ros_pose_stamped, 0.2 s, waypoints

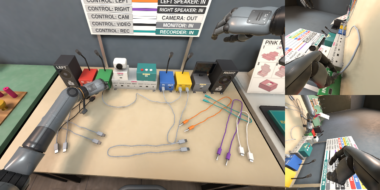R 555 -267 393, 73 -2 -69, 27 92 26, 11, tips 16 27 123, 25 65 124, 6 44 75, -13 41 66. L 661 222 37, 73 -14 -67, -27 84 -47, 0, tips 5 -33 122, 24 -51 123, 6 -45 63, -14 -43 56. Base. Head 0 50. Camera 127 0 600, 64 0 -77, 0 -100 0
right_pose: {position: {x: 0.5545, y: -0.2670, z: 0.3934}, orientation: {x: 0.182, y: 0.901, z: 0.069, w: 0.389}}
right_gripper: {position: 0.0106}
right_thumb: {thumb_x: 0.0165, thumb_y: 0.0273, thumb_z: 0.1233}
right_index: {index_x: 0.0251, index_y: 0.0647, index_z: 0.1244}
right_middle: {middle_x: 0.0056, middle_y: 0.0440, middle_z: 0.0745}
right_ring: {ring_x: -0.0131, ring_y: 0.0406, ring_z: 0.0665}
left_pose: {position: {x: 0.6607, y: 0.2218, z: 0.0370}, orientation: {x: -0.222, y: 0.885, z: -0.172, w: 0.371}}
left_gripper: {position: 0.0000}
left_thumb: {thumb_x: 0.0055, thumb_y: -0.0328, thumb_z: 0.1224}
left_index: {index_x: 0.0238, index_y: -0.0507, index_z: 0.1231}
left_middle: {middle_x: 0.0056, middle_y: -0.0449, middle_z: 0.0631}
left_ring: {ring_x: -0.0136, ring_y: -0.0427, ring_z: 0.0561}
base: {forward: 0.0000, left: 0.0000, turn_left: 0.000}
head: {pan: -0.001, tilt: 0.874}

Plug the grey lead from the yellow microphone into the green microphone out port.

right_pose: {position: {x: 0.5548, y: -0.2670, z: 0.3931}, orientation: {x: 0.181, y: 0.901, z: 0.068, w: 0.389}}
right_gripper: {position: 0.0104}
right_thumb: {thumb_x: 0.0165, thumb_y: 0.0272, thumb_z: 0.1233}
right_index: {index_x: 0.0254, index_y: 0.0640, index_z: 0.1244}
right_middle: {middle_x: 0.0056, middle_y: 0.0440, middle_z: 0.0746}
right_ring: {ring_x: -0.0132, ring_y: 0.0406, ring_z: 0.0666}
left_pose: {position: {x: 0.6619, y: 0.2216, z: 0.0379}, orientation: {x: -0.221, y: 0.885, z: -0.171, w: 0.373}}
left_thumb: {thumb_x: 0.0201, thumb_y: -0.0666, thumb_z: 0.1089}
left_index: {index_x: 0.0221, index_y: -0.0248, index_z: 0.1071}
left_middle: {middle_x: 0.0056, middle_y: -0.0444, middle_z: 0.0634}
left_ring: {ring_x: -0.0133, ring_y: -0.0420, ring_z: 0.0566}
